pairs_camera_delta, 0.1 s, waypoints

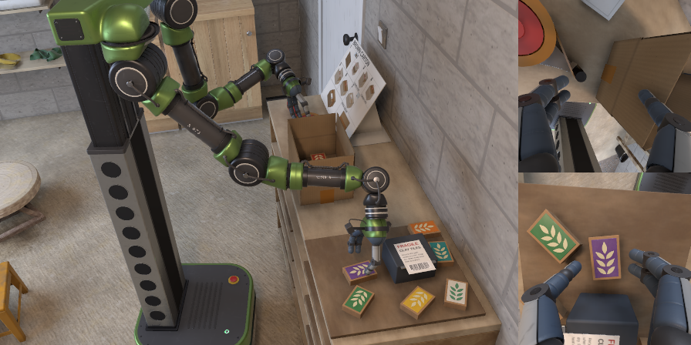R 290 246 1462, -19 82 54, -28 -57 77, 67, tips 0 -43 145, 12 42 146, -12 42 146. L 165 -213 1956, 36 91 22, 29 11 -95, 99, tips 0 59 145, 12 -58 146, -12 -58 147. Base. Camera 1193, -8 -79 -61

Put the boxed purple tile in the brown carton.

R: position x=+2 y=+15 z=+12 rotation rx=+0.0 ry=-0.3 rz=-0.2 grip=-8 thumb thumb_x=+0 thumb_y=+2 thumb_z=+0 index index_x=+0 index_y=-2 index_z=+0 middle middle_x=+0 middle_y=-2 middle_z=+0 | L: position x=+0 y=+0 z=+0 rotation rx=+0.4 ry=+0.3 rz=+0.0 grip=+1 thumb thumb_x=+0 thumb_y=+0 thumb_z=+0 index index_x=+0 index_y=+0 index_z=+1 middle middle_x=+0 middle_y=+0 middle_z=+0 | base forward=+0 left=+0 turn_left=+0.0
